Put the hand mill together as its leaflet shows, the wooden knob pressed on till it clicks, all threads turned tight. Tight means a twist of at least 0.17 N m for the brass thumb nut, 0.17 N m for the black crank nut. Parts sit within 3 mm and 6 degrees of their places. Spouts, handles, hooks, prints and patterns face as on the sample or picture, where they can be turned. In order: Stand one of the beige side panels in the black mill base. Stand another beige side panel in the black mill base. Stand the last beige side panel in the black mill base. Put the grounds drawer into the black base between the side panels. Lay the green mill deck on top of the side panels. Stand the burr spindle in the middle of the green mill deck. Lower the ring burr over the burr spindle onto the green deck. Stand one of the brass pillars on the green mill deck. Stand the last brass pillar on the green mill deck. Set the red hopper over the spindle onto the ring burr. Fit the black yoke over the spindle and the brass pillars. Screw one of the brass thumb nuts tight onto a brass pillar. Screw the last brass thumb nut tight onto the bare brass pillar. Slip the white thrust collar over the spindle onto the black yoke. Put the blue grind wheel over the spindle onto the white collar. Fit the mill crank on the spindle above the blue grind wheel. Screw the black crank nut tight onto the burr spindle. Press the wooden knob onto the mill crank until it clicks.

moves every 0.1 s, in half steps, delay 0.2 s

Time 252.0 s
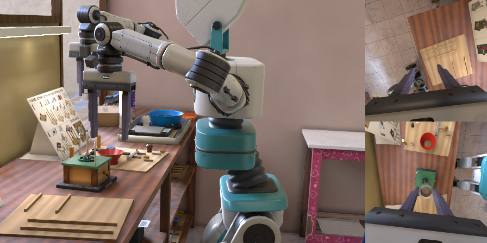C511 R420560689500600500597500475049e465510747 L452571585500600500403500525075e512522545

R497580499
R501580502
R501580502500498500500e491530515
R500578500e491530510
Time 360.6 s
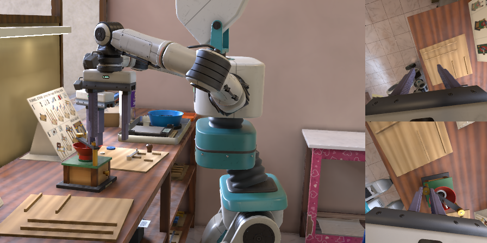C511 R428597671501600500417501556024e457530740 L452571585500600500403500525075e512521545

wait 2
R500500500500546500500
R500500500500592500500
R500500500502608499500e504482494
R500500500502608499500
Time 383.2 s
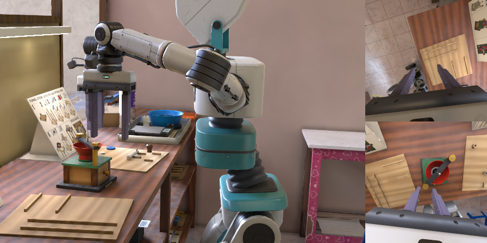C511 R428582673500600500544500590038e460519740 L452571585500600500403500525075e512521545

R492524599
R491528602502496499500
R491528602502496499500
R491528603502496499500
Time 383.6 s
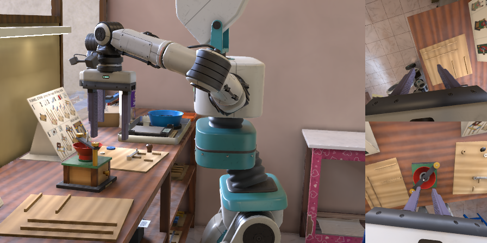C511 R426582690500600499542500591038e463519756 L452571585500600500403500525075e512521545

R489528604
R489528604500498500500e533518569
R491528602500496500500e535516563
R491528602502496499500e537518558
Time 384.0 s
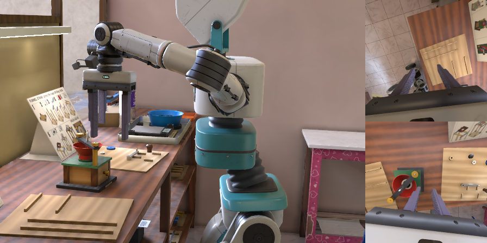C511 R424588710500600500540500592038e468524773 L452571585500600500403500525075e513521545

R491528602502496499500e538520554
R489528604e538520549
R489528604500498500500
R491528602500496500500
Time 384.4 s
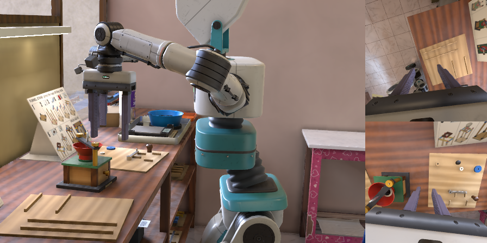C511 R422595735500600500537500593038e476528787 L452571585500600500403500525075e513521545

R491528602503496501500
R491528602503496501500
R489530602
R490534600500498500500
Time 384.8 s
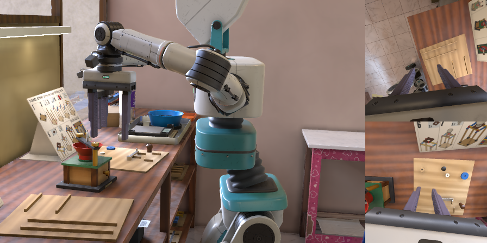C511 R420601758500600500535500594038e484533796 L452571585500600500403500525075e512521545

R492546584500496500500
R494558563e508518508
R497568538503498501500e503514503
R498570520
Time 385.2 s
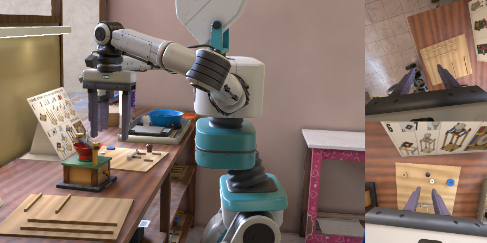C511 R418609779500600499532500595038e489538801 L452571585500600500403500525075e512521545

R499556509
R499538503
R499520498
hold
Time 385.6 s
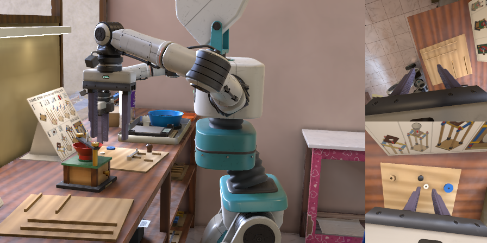C511 R417623785500600500531500595038e489542801 L452571585500600500403500525075e512522545

hold
hold
R500510500
R498522501
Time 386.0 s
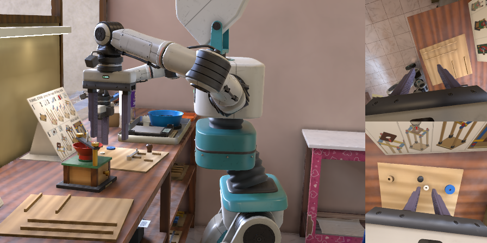C511 R417626785500600501531500595038e489543800 L452571585500600500403500525075e512522545

R500530500
R500532500500498500500
R500528500
R500520500
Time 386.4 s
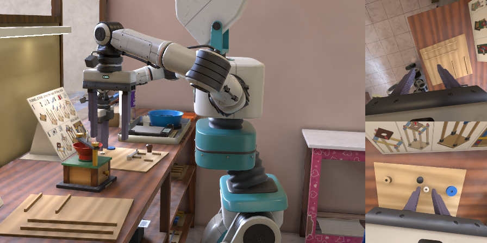C511 R417631785500600501531500595038e488544800 L452571585500600500403500525075e512522545

R498510501
hold
hold
R502500499500500500470
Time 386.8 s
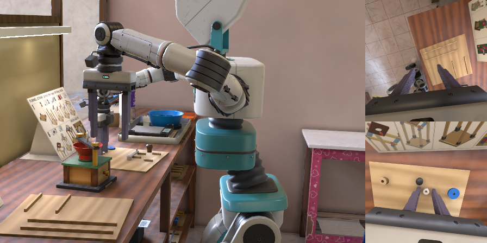C511 R417634785500600501531499595038e487546800 L452571585500600500403500525075e512522545

hold
hold
hold
hold
hold
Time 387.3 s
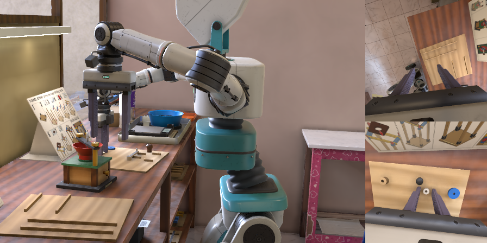C511 R417634785500600501531499595038e487546800 L452571585500600500403500525075e512522545

hold
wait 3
R500484500
R500466500
R500444494
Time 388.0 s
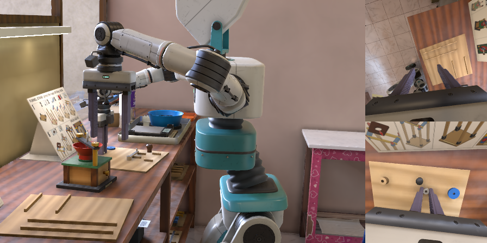C511 R417634785500600501531499595019e487546800 L452571585500600500403500525075e512522545

R500430485
R500432459
R502444432
R501454415499498498500
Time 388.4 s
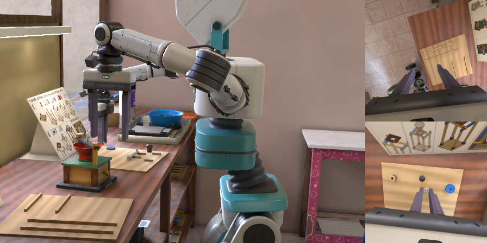C511 R417621782500600501531500595019e489542801 L452571585500600500403500525075e512522545

R502456406e473474477
R500458402
R501458404500498500500
R503458403
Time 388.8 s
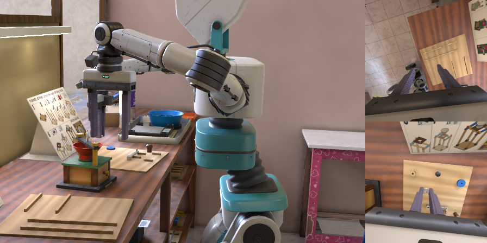C511 R417611763500600501530499595019e485537797 L452571585500600500403500525075e512521545

R503458403
R501456404
R501456404500498500500e464472450
R501458404e463470444
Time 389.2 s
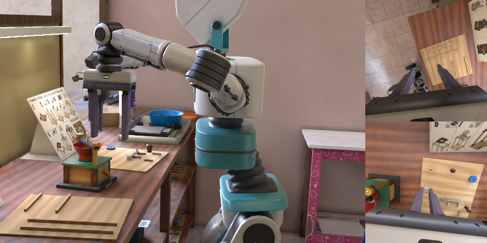C511 R418602742500600501529499596019e478533790 L452571585500600500403500525075e512521545

R503458403497498499500e467472442
R501458404497498499500
R501456404
R500456402500498500500
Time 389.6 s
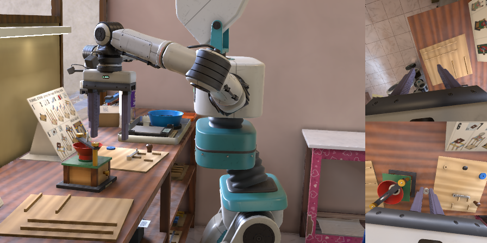C511 R418592721500600501528499596019e470527778 L452571585500600500403500525075e512521545

R501458404
R501462409
R503468419
R502492436498498501500
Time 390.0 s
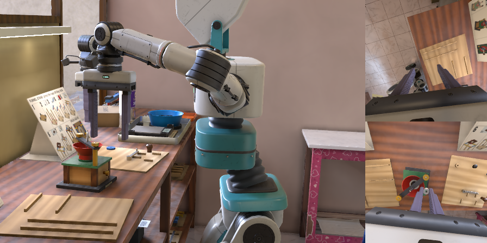C511 R418583700501600501527499596019e463522761 L452571585500600500403500525075e512521545

R500516459
R498530479
R499530492
R502520499
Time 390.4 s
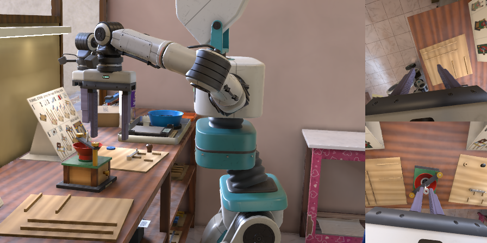C511 R419582688501600500526499597019e461521750 L452571585500600500403500525075e512521545

hold
hold
hold
hold
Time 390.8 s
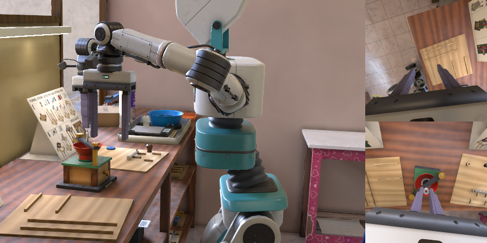C511 R419586687500600500526500597019e460523750 L452571585500600500403500525075e512521545

R500504500
R498508501
R498510501
R500510500
R500510500
R500510500
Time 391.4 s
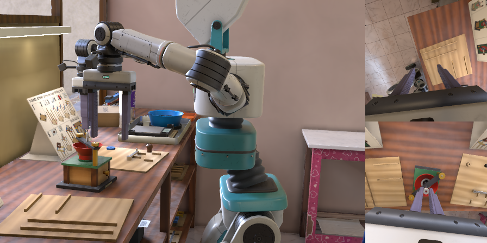C511 R419587687501600500526500597019e460523750 L452571585500600500403500525075e512521545

R500512500
R500512500
R500510500e499498498
R500510500
